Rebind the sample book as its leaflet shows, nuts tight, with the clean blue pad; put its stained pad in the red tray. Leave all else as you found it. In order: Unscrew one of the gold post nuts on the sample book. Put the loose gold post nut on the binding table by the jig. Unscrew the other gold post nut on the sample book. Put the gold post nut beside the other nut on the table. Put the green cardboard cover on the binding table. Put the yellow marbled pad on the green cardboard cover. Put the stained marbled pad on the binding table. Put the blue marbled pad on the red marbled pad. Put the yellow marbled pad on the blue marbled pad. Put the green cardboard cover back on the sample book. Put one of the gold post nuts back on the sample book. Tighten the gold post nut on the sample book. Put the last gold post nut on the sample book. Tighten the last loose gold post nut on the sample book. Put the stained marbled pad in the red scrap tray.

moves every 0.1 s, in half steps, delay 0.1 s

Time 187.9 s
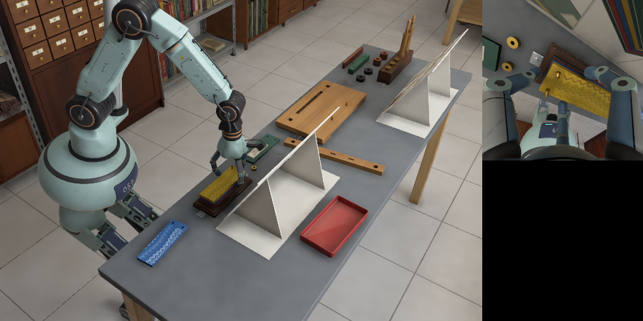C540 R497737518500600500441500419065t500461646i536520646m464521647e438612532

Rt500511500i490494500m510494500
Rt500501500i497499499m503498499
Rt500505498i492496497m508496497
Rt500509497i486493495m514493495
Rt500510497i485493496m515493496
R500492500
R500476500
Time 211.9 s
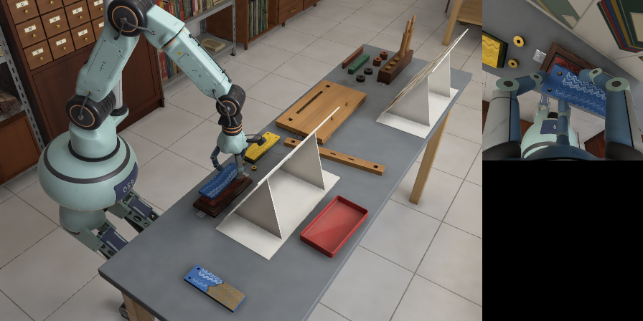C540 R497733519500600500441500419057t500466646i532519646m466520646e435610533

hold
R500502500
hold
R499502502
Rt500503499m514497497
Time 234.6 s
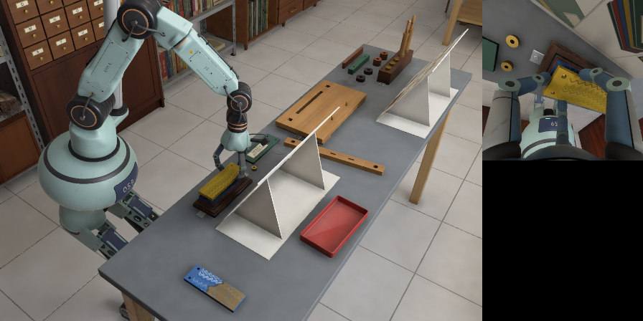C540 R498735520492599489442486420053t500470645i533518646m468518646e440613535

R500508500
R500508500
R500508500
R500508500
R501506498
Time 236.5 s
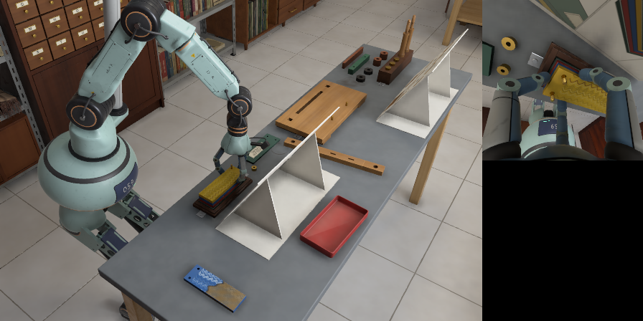C540 R498738520492599488442486420056t500469645i535518646m466518646e442614535

Rt500483501i512508500m488508500
Rt500485501i510507500m490507500
Rt500489501i504503501m495504501
hold
Rm501499500
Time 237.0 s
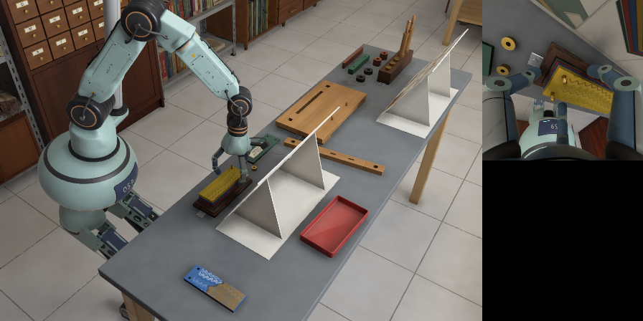C540 R498738520492599488442486420084t500451647i544525647m456525647e442614535

R500496500i499500500
R500480500
R500464500
R499456502
R501458507
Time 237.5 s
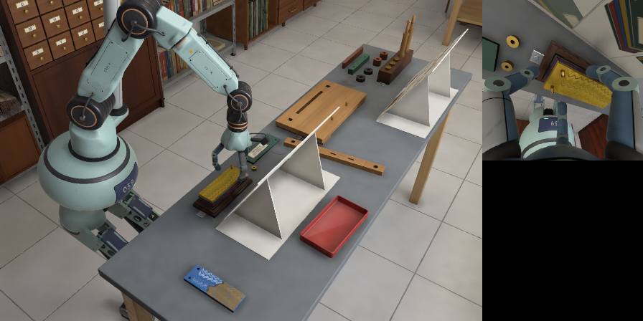C540 R498732520492599488442486420083t500451647i543525647m457524646e438612535

R514464528503500499500
R531472553504500497500
R544484574504500497500
R552496589506500497500
R553502595506502497500
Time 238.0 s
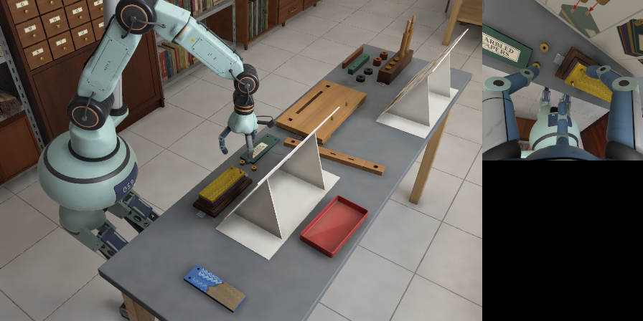C540 R507726536494599491442489419083t500451647i543525647m457524646e440612540

R553500595506502497500
R553500592507500495500
R552500594507500495500
R552502594507500495500
R551508591507500495500
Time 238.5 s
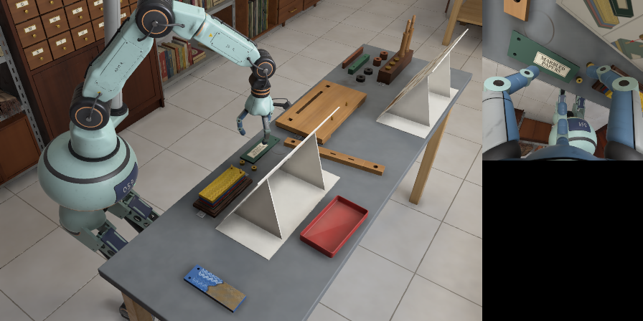C540 R521726561497600497441496419083t500451647i543525647m457524646e449619549

R546532579505500496500
R537558563505500496500
R523568537
R509564516
R501542503
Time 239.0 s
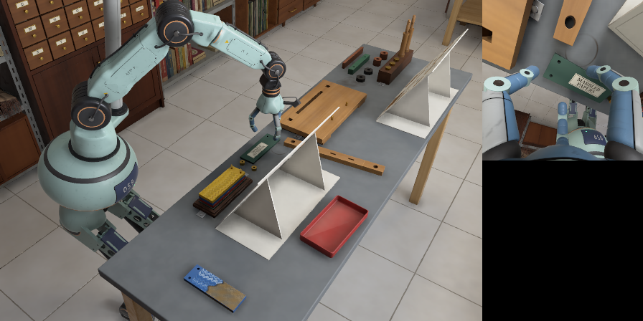C540 R529739576499600499441499419083t500451647i543525647m457524646e459630556

R500522500
R501508498
hold
hold
hold
R500502500
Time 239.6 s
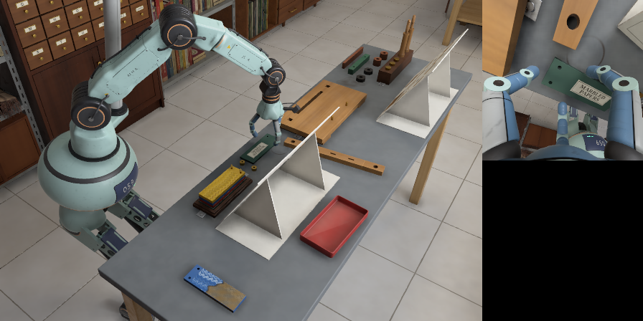C540 R529742576500600500441500419083t500451647i543525647m457524646e460631556

R498508499
R498512499
R500512500
R500510500
R500510500
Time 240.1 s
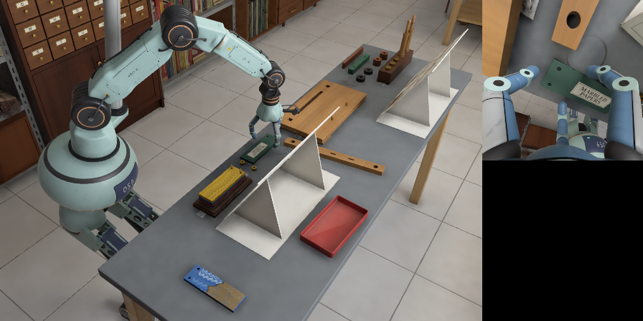C540 R529745576500600500441500419083t500451647i543525647m457524646e461632556

R500512500
R500512500500502500500
R500512500
R500512500
R500500500
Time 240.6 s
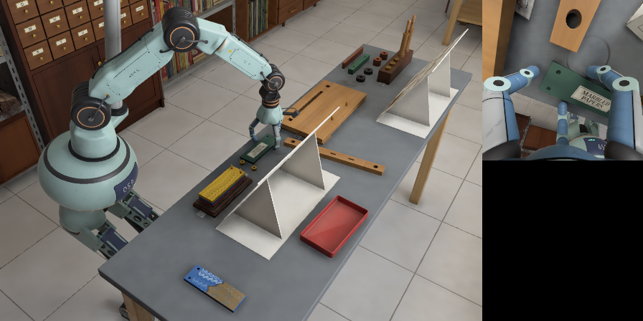C540 R529747576500600500440500420083t500451647i543525646m457524646e461633556

hold
hold
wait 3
Rt500506500i495497500m505497500
Rt500512500i490494500m511494500
Rt500512500i490494500m511494500
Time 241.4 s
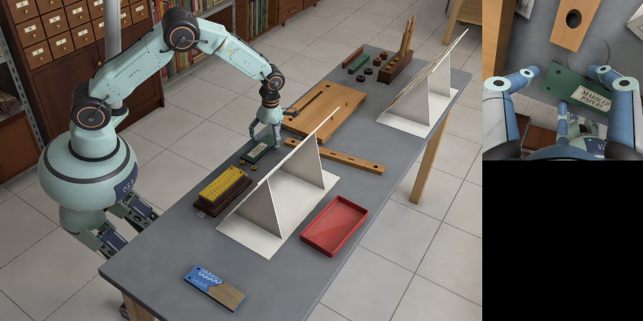C540 R529747575500600500441500420078t500454647i541524647m459523646e461633556

Rt500512500i490494500m510494500
Rt500503500i499500500m501500500
Rt500504499i494497499m506497499
Rt500508497i488493497m512494497
Rt500511496i484491495m515492495
Rt500510497i485492496m515492496
R500498500m514493496
R500494500
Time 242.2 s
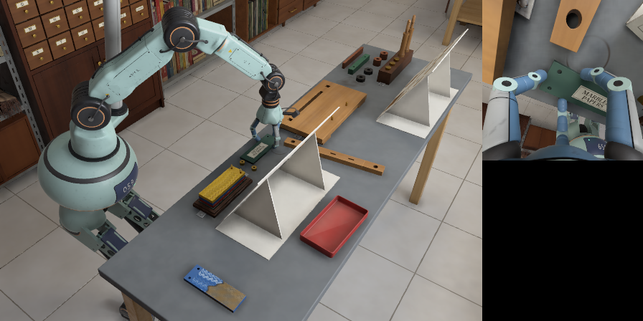C540 R529747576500600500440500420060t500464646i535519646m466519646e461633556

R500492500
R498496499i490496498m511496498
R500492500t500504499i488496497m512496497
R500486500t500505499i487495497m513495497
R500478500t500506499i486495496m514495496
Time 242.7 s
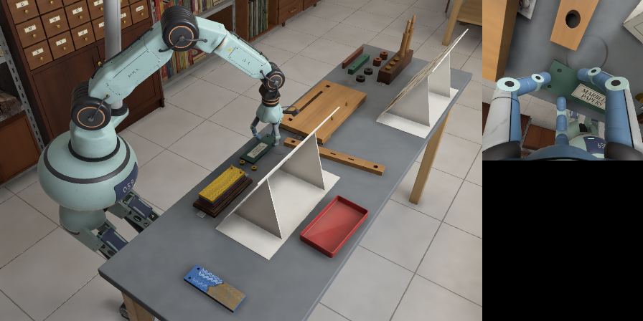C540 R529745575500600500441500420051t500470645i532516646m468515646e460631556

R500466500
R500440500
R496420495
R479418471
R459432441
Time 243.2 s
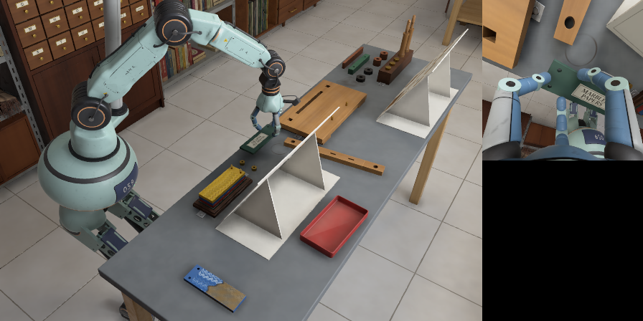C540 R528730575500600500441500420051t500470645i532516646m468515646e453623553

R442458419
R433486405
R431498401499498502500
R430500398
R430500398
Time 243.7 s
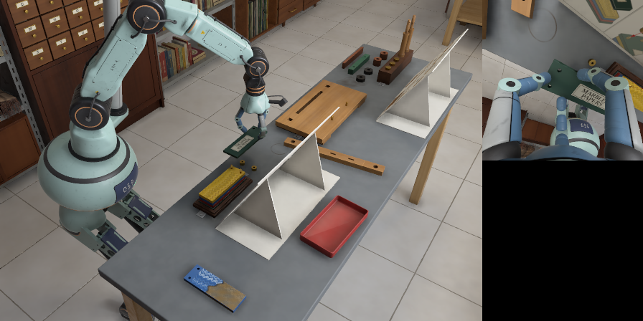C540 R512723551500600500441500419051t500471645i532516646m469515646e438611542

R429500400
R429500400
R431502401
R441508416
R455516435
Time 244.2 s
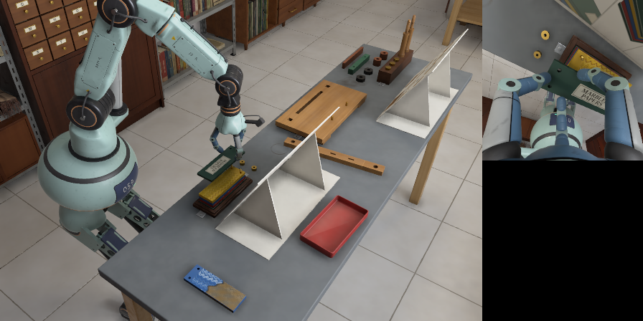C540 R493723524500600501441501419051t500471645i532516646m469515646e426605535

R476516464
R491514486
hold
hold
R502500501
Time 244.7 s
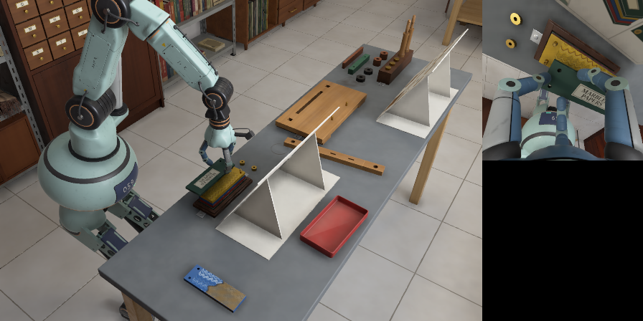C540 R488726518500600500441500419051t500471645i532516646m469515646e426605534

hold
R500500500
hold
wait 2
R515500501500498500500
R532500504
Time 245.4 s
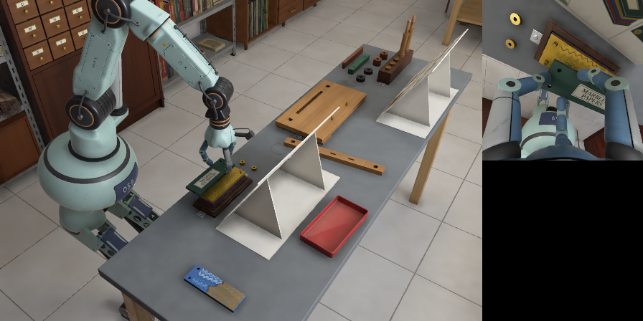C540 R489726518500600500441500419051t500471645i532516646m468515646e427606534

R538504505
R537508504500498500500
R521512502
R509512500
R502512501
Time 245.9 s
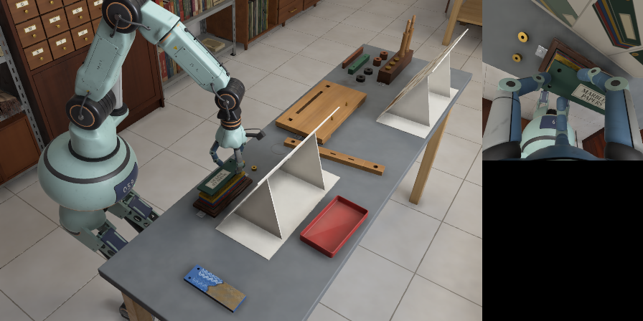C540 R497728519499600500443500418051t500471645i532516646m468515646e433609533

R500510500
hold
hold
hold
hold
R500502500
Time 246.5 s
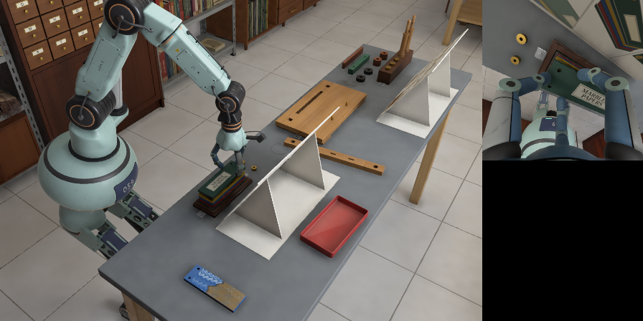C540 R497730519500600500443500418051t500471645i532516646m469515646e433609533

R500504500
R498506499
R498506499
hold
R498502499500500500500
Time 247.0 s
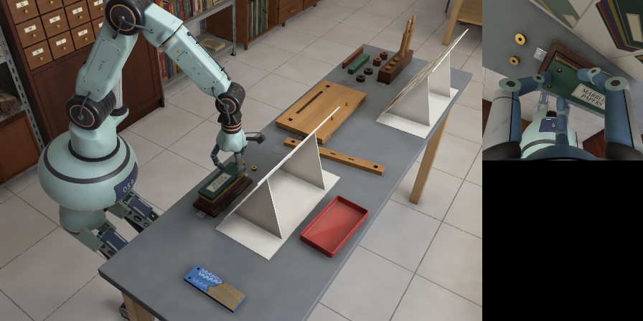C540 R497731519500600500442500418051t500471645i532516646m468515646e434610533

R500502500
hold
hold
R500502500
hold
R500500500
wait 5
R501500503
R501498503
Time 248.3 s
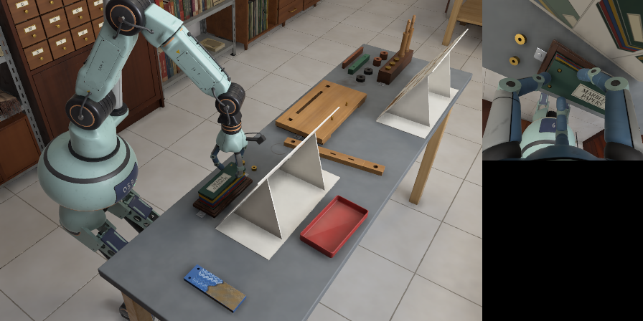C540 R497731519500600500442500418051t500471645i532516646m469515646e434610533

hold
R500498500
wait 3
R499500502
hold
R498502499
hold
R500502500
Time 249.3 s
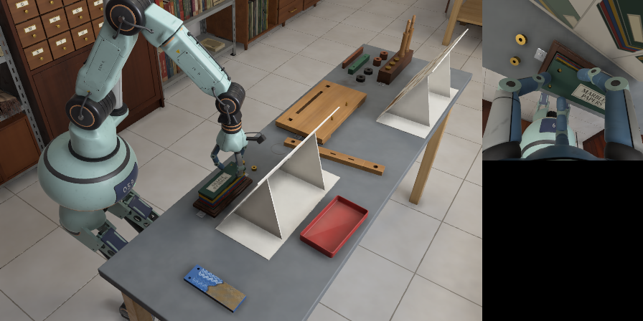C540 R497731519500600500442500418051t500471645i532516646m469515646e434610533

R502502501
hold
R502502501
hold
R499504502
hold
R500500500
hold
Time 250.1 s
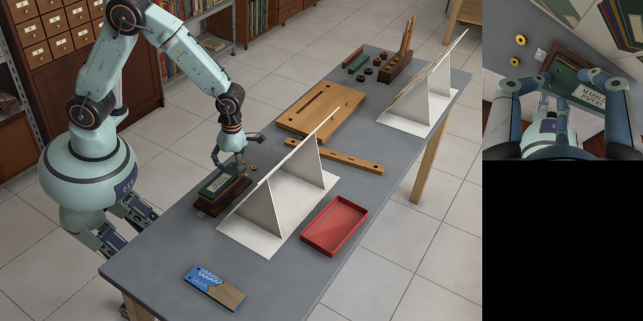C540 R497731519500600500442500418051t500471645i532516646m468515646e434610533

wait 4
R497498501
R497496501
hold
R498498499
R498498499
hold
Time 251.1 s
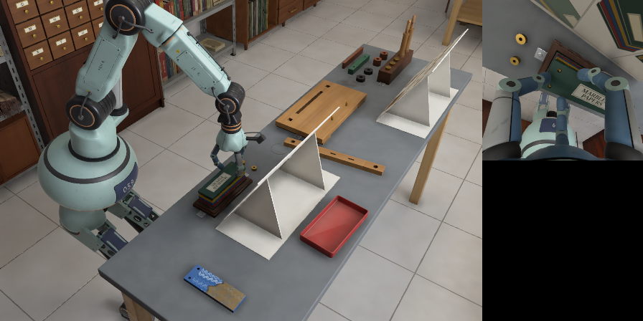C540 R497731519500600500442500418051t500471645i532516646m469515646e434609533

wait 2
R499500502
hold
R497502501
R498502499
hold
R500502500
hold
R502502501
R499502502
R498502504
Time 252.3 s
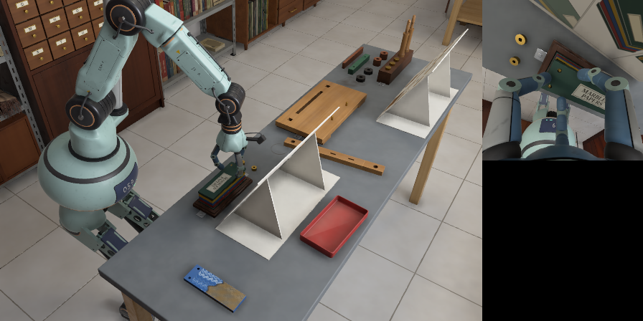C540 R497731519500600500442500418051t500471645i532516646m469515646e434610533

R500500500
R500500500
hold
hold
hold
hold
R499500502
R499498502
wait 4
R499500502
R497500501
hold
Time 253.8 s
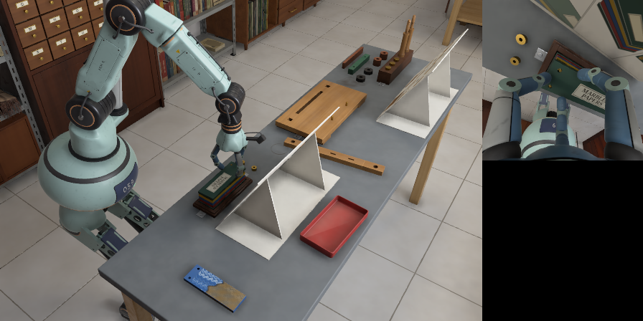C540 R497731519500600500442500418051t500471645i532516646m469516646e434609533

R498502499
R501502498
R500502500
R502502501
R501504503
R500500500
hold
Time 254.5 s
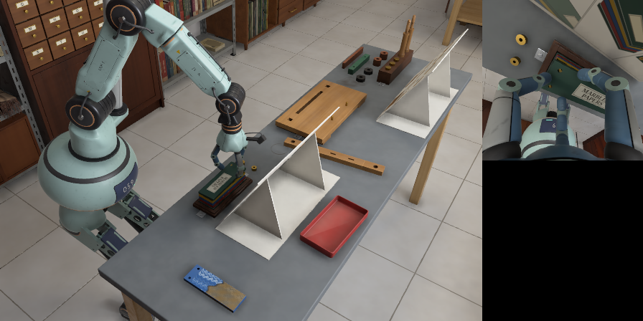C540 R497731519500600500442500418051t500471645i532516646m469516646e434610533

hold
hold
hold
hold
R503500499
hold
R503500499
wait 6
R500500500500502500500
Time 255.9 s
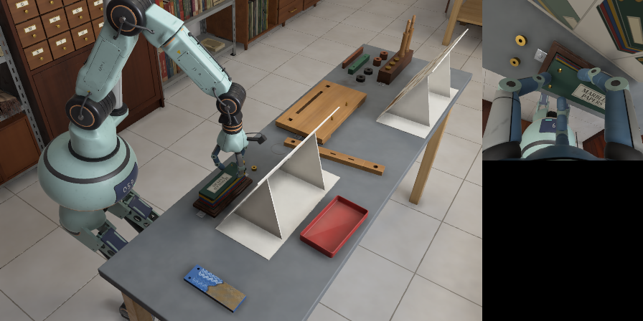C540 R497731519500600500442500418051t500471645i532516646m469516646e435610533

hold
R498502499
hold
hold
R498500499
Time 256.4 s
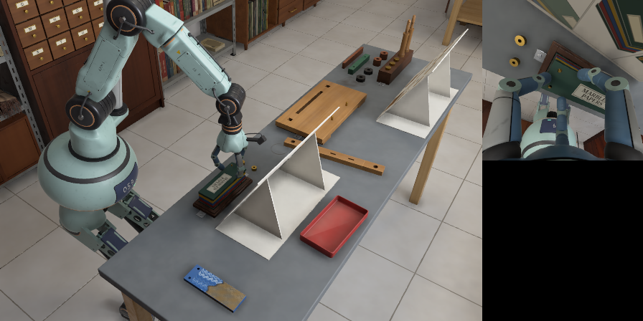C540 R497732519500600500442500419051t500471645i532516646m469515646e435610533

hold
R500500500
hold
R502502501
R502504501
R500504500
R500506500
R500506500
R500506500
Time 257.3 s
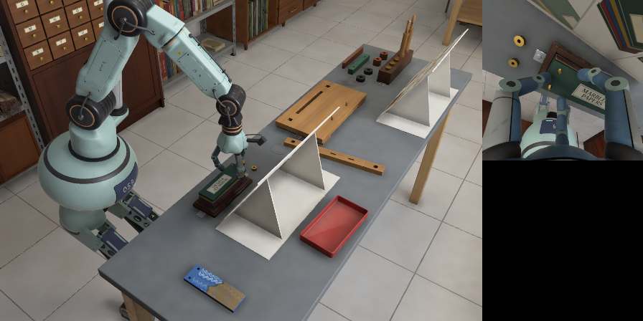C540 R497733519500600500442500419051t500471645i532516646m469515646e436610533

R500500500
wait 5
Rt500505498
Rt500501499i490497497m509497497
Rt500494501i498501500m502502500
Rt500489501i503504500m496505500
Rt500489502i504505501m495506501
Rt500493501i504505501m495505501
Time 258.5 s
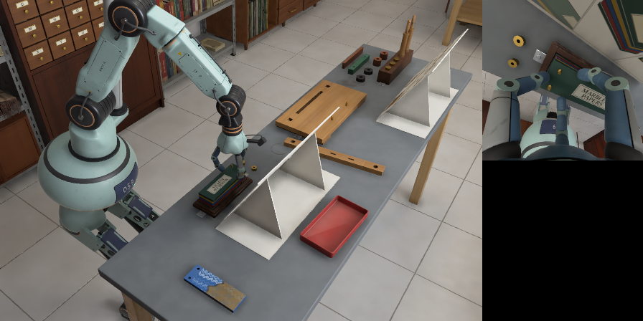C540 R497733519500600500442500419058t500463646i533518646m467518646e435610533

Rm498502500
Ri501501500
R500498500
R500484500
R502470501500496500500i500499500
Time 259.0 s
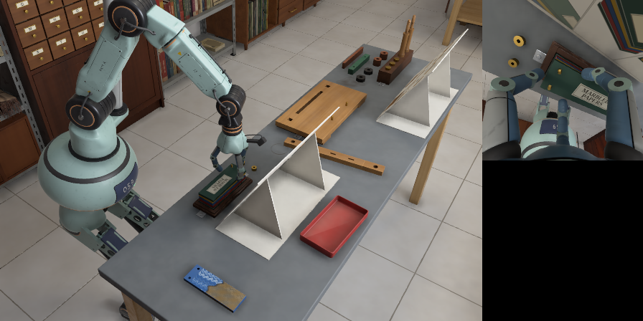C540 R497732519500600500442500419067t500459647i536521647m464521646e435610533

R505468507500474500500
R513476514500446500500
R519486519500426500500
R520494522500418500500
R516500517500432500500
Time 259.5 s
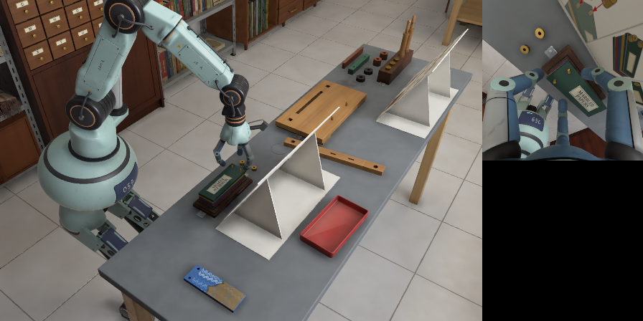C540 R501726523500600500489500401067t500459647i536520647m464521646e434609534

R511500513500452500500
R505500507500474500500
R502500501
hold
R500500500
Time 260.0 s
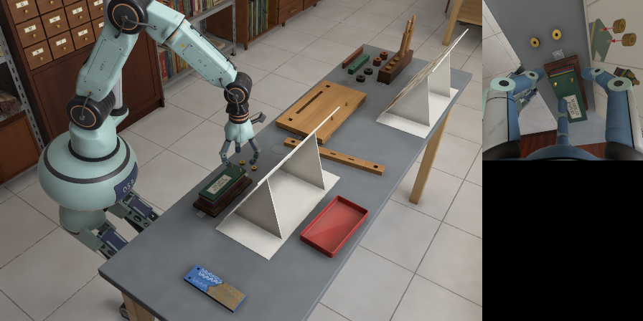C540 R502726524500600500512500401067t500459647i536520647m464521646e435610535

R502500501500496500500t500506500i494497500m505497501
R504500505500480500500t500512500i489494500m510494501
R509500512500460500500t500512500i489494500m510494500
R516500517500434500500t500512500i489494500m511493500
R522500523500412500500t500504499i495497498m505497498
